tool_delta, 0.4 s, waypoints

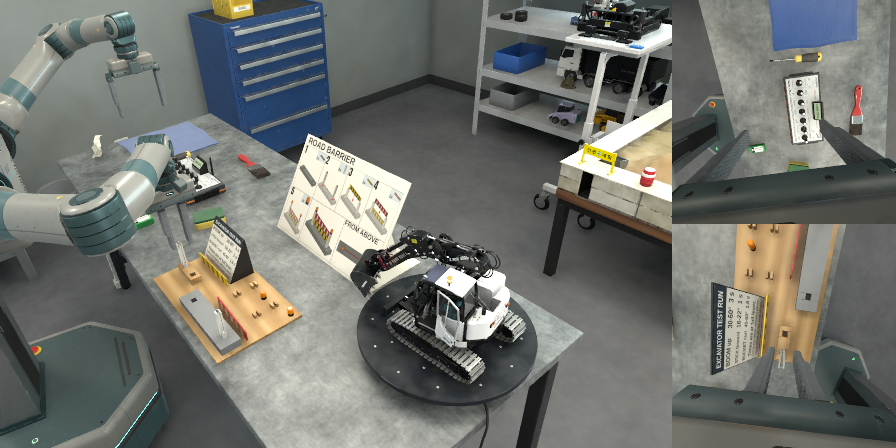R -453 749 1087, 0 100 0, -79 0 -61, 34. L -666 573 1602, 0 100 0, 80 0 60, 128. Base. Camera 878, -4 55 83, 100 6 0

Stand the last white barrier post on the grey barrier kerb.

R472499544500500500500 L500500500 B500500500
